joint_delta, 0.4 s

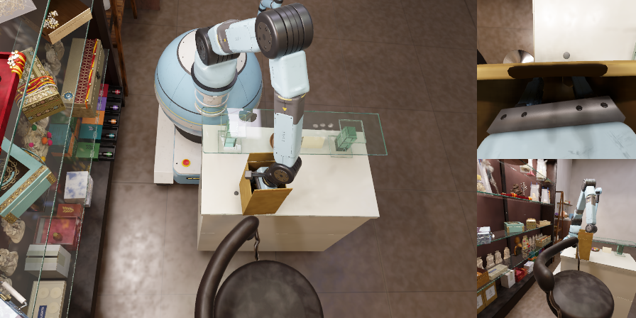R joints -23 35 2 123 -36 35 -46, 645 142 585, 2 -34 -94, -97 -22 6, 54. Camera 1157 -97 1881, -44 13 -89, 3 99 13

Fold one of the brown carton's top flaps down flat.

R531411538494548587433451
